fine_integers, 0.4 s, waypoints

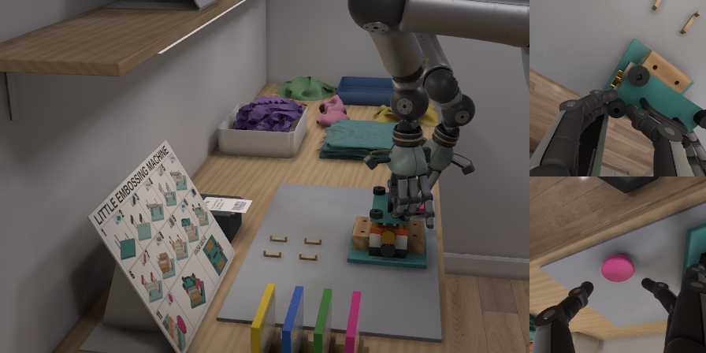R 323 -210 68, 33 -10 -94, 28 96 -1, 70, tips 0 -45 145, 23 98 134, 0 43 147, -23 101 131. L 356 68 135, 0 0 -100, 48 -88 0, 22, tips 0 19 145, 23 -9 144, 0 -21 147, -23 -78 145. Base. Camera 337 1568 765, 19 -92 -35, -98 -21 -1
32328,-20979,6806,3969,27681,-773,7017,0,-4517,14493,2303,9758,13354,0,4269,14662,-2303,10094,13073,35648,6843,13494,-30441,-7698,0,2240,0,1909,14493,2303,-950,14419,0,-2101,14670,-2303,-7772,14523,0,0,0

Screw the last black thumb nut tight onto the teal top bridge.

32308,-20992,6791,3964,27686,-780,7050,0,-4477,14493,2303,10159,12953,0,4307,14663,-2303,10296,12877,35382,6820,13503,-30737,6331,-14,2105,0,1932,14507,2303,-988,14418,0,-2145,14714,-2303,-7842,14503,11,6,0
